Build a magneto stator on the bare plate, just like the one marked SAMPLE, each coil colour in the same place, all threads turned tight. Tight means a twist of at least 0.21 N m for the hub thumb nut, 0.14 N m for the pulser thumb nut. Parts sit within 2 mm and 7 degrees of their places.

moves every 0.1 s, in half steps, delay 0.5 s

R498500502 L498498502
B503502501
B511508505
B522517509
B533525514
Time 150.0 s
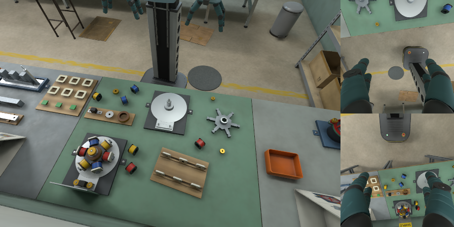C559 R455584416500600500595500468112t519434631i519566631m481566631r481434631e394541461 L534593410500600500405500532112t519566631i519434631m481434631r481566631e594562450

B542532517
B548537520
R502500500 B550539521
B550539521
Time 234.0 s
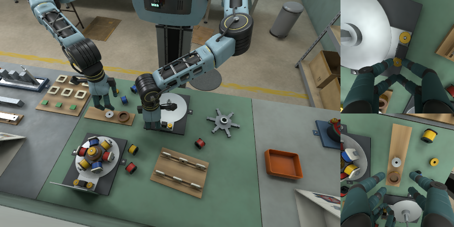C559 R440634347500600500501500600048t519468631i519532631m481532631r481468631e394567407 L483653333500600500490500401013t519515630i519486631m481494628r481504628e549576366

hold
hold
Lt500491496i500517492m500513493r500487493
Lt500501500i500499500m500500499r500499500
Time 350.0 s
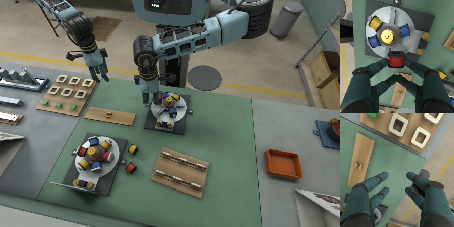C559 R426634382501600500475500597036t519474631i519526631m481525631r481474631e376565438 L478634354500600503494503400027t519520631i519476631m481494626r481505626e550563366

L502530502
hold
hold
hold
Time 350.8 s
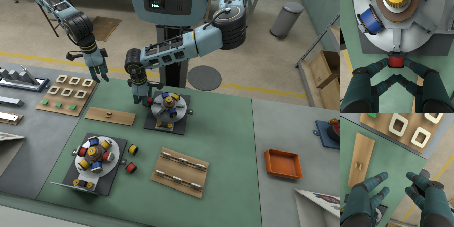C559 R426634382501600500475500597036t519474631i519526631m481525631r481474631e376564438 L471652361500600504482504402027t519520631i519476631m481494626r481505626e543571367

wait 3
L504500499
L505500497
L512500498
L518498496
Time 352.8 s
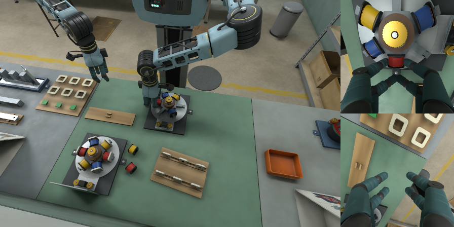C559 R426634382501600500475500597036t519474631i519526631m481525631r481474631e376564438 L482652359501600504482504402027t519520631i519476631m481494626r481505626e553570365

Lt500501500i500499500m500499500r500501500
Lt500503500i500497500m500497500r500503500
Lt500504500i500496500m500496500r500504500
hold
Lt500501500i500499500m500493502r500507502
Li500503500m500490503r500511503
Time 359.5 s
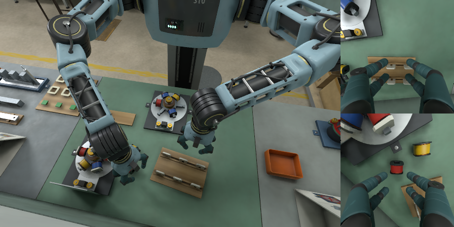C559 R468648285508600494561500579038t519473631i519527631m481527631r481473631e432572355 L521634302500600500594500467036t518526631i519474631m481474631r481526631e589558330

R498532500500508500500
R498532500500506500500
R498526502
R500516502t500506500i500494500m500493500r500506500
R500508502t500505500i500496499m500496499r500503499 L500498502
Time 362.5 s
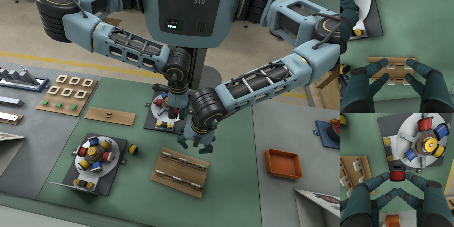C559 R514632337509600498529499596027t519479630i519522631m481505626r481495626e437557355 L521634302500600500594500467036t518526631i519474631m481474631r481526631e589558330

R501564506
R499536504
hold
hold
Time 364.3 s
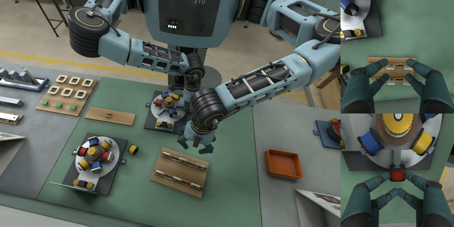C559 R522650352510600501518497598027t519479630i519522631m481506626r481495626e447565351 L521634302500600500594500467036t518526631i519474631m481474631r481526631e589558330

R491498504
hold
hold
hold
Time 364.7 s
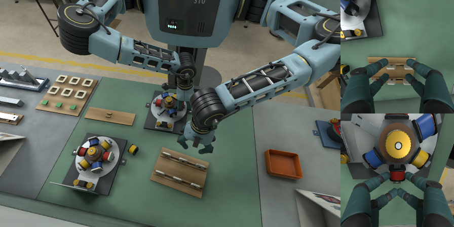C559 R516650353510600501518497598027t519479630i519522631m481506626r481495626e441564352 L521634302500600500594500467036t518526631i519474631m481474631r481526631e589558330

hold
Rt500512496i500480493m500491495r500509495
Rt501500500i500499500m500499500r500499500
Rt500498500i500502500m500502500r500498500
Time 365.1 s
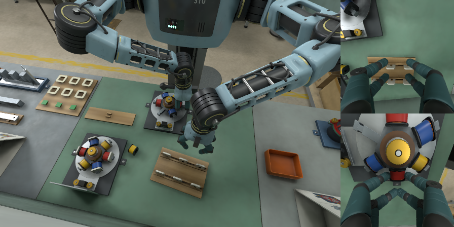C559 R515650353510600501518497598028t519479630i519522631m481506626r481495626e440564352 L521634302500600500594500467036t518526631i519474631m481474631r481526631e589558330

Rt500497500i500502500m500503500r500498500
Rr500499500
Rm500501500
R498484500t500502500 L504492501
R495454497500502500500t500503500 L510480500
R479424478500504500500t500501500i500503500m500502500r500497500e467456517 L526478497
R451408451500510500500t500498500i500502500m500510502r500489502 L547486492
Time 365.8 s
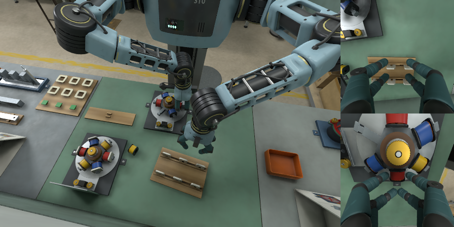C559 R515650353509600501518497598034t519475630i519525631m481509626r481492626e440564353 L521634302500600500594500467036t518526631i519474631m481474631r481526631e589558330

R422416418498514500500t500497501i500501500m500513504r500486504 L555502491
R401440394498518500500t500497501m500513504r500486504 L547514492
R388470380498520500500m500510503r500490503e423498540 L530518496500500498500
R382496375498520500500e439508533 L514514499
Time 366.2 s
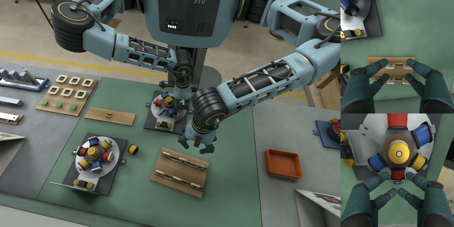C559 R514644352510600501519497598032t519477630i519526631m481509626r481492626e438560354 L522632301500600500594500467036t518526631i519474631m481474631r481526631e590557331

R380516376496522501500m500504501r500496501
R380530376496522503500
R386542383496520503500
R394554391496518503500e495538497 L500498502
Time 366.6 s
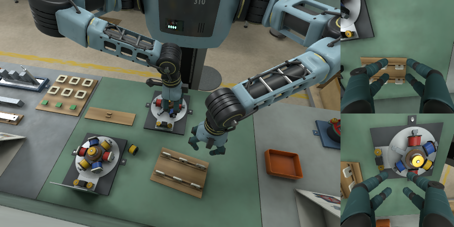C559 R500633337510600499528498596037t519474631i519527631m481523630r481477630e425556360 L530633300500600500594500467036t518526631i519474631m481474631r481526631e597558332

R412562412496516503500
R441562441
R467550468496506501500
hold
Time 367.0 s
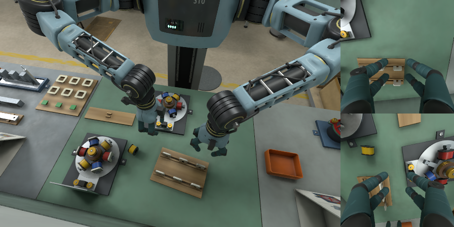C559 R480637316510599498539498592037t519474631i519527631m481526631r481473631e418560364 L531634300500600500594500467036t518526631i519474631m481474631r481526631e597558332

hold
hold
hold
hold
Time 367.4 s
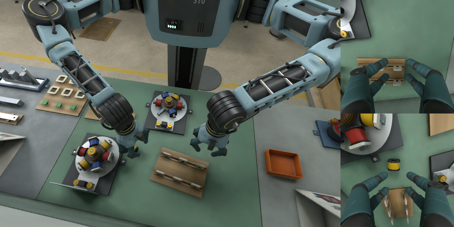C559 R469646304509600496545499589037t519474631i519527631m481526631r481473631e419566362 L531634300501600500594499467036t518526631i519474631m481474631r481526631e597558332

R500500502
hold
R502502502
hold
hold
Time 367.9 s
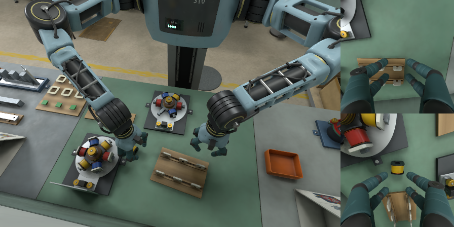C559 R468648303509599495546500589037t519474631i519527631m481526631r481473631e419567362 L531634300501600500594500467036t518526631i519474631m481474631r481526631e597558332

hold
R498510502500504500500
R496520503500508500500
R498530502500508500500
R498530502
R501524504
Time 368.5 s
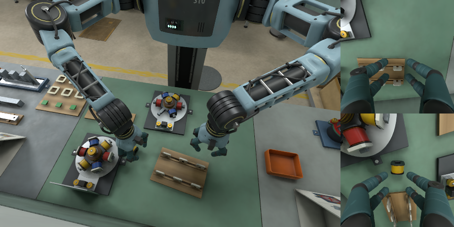C559 R469648303509599495546500589037t519474631i519527631m481526631r481473631e419567362 L531634300501600500594500467036t518526631i519474631m481474631r481526631e597558332

R500516502t499506500i500494500m500494500r500506500
R500508502t499503499i500497499m500497499r500504499
R500504502t500510497i500485496m500485496r500515496
Rt500517494i500473490m500474490r500526490
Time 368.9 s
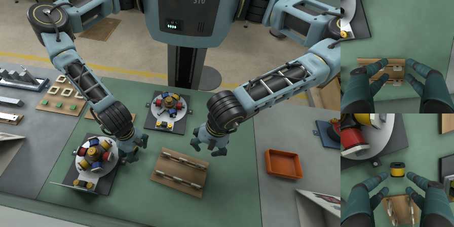C559 R468653303509599495549500587037t519474631i519527631m481526631r481473631e420569362 L531634300501600500594499467036t518526631i519474631m481474631r481526631e597558332

Rt500522491i500466484m500468484r500531484
Rm500478488r500522488
Rt500524491i500465483m500484491r500516491
hold
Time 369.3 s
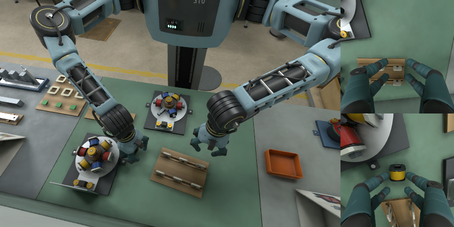C559 R468655303509599495549500587030t518477630i519524631m481521630r481479630e420570362 L531634300501600500594500467036t518526631i519474631m481474631r481526631e597558332

hold
R504478509500512500500
R508456519500528500500e493468506
R517440535502560500500
R525440552502588500500
R530452565502610500500
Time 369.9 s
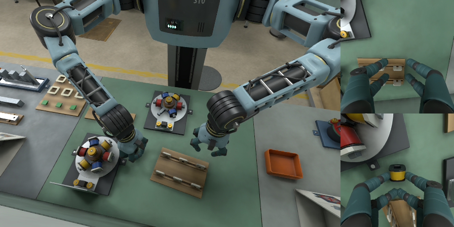C559 R468655303509599495549500587027t518479630i519522631m481505625r481495625e420570362 L531634300501600500594499467036t518526631i519474631m481474631r481526631e597558332

R529464574502620498500e492460512
R528474578502624498500
R529480582501624496500
R530490586501624496500
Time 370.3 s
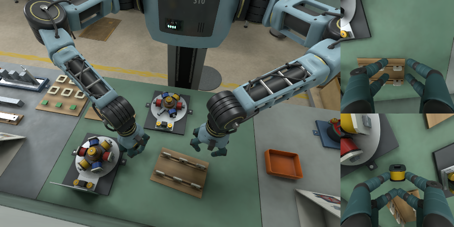C559 R470647307507599493571500571027t518479630i519523631m481505625r481495625e418564363 L531634300501600500594500467036t518526631i519474631m481474631r481526631e597558332

R530498588501624496500e506486499
R527514582502612498500e513494491
R523528573502596498500e518504486
R514542550500564500500
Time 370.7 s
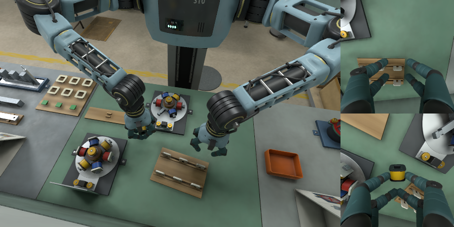C559 R475642318503599490598499518027t518479630i519523631m481505625r481495625e416559365 L531634300501600500594500467036t518526631i519474631m481474631r481526631e597558332

R508546527
R502536512
hold
hold
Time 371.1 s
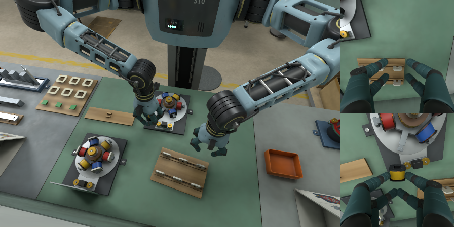C559 R480644333497599490585497447027t518479630i519523631m481505625r481495625e417557365 L531634300501600500594499467036t518526631i519474631m481474631r481526631e597558332

hold
hold
R503502504502500500500
R504504507
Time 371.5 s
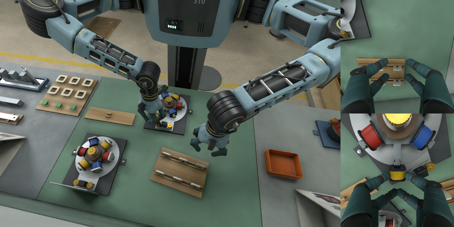C559 R481650336496599490576497435027t518479630i519523631m481505625r481495625e419559363 L531634300501600500594499467036t518526631i519474631m481474631r481526631e597558332

R506504511
R511504516500500500500
R517500521t500522491i499464482
R522498526
R525498532
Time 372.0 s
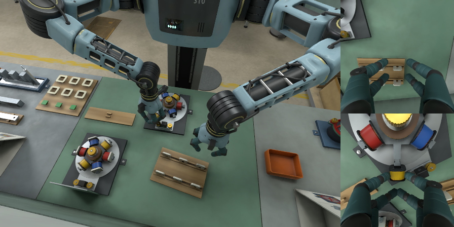C559 R481650336496599490576497435027t518479630i519523631m481505625r481495625e419560363 L531634300501600500594499467036t518526631i519474631m481474631r481526631e597558332

R527500531
R522500528
R517500523
R511500516
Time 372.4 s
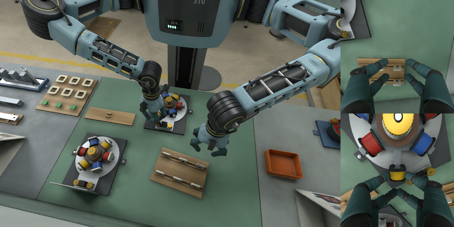C559 R483650339496599491576497435027t518479630i519523631m481505625r481495625e420560362 L531634300501600500594499467036t518526631i519474631m481474631r481526631e597558332

R506500511
hold
hold
hold
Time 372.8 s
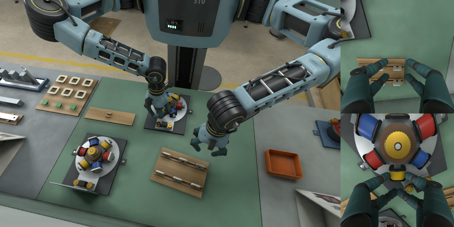C559 R487650343496599490576497435027t518479630i519523631m481505625r481495625e423560361 L531634300500600500594500467036t518526631i519474631m481474631r481526631e597558332

Rt500517494i499472488m500488494r500512494
Rt500506498i500490497m500496498r500504498
Rt500499500i500501500m500501500r500499500
Rt500497500i500503500m500503500r500497500
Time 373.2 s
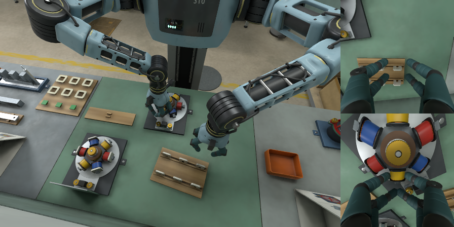C559 R488650344496599490576497435027t518479630i519523631m481505625r481494625e423561360 L531634300501600500594499467036t518526631i519474631m481474631r481526631e597558332

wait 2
R500496500 L502498502
R501478494500498500500t500501500i500498500m500508502r500493502 L516486499
R502456481500496500500t500499501i500499500m500513504r500487504 L536476495
R508444447500488500500e507470503 L571478487e552490524
R514444409500480502500i500501500m500508502r500492502 L598492482e568496533
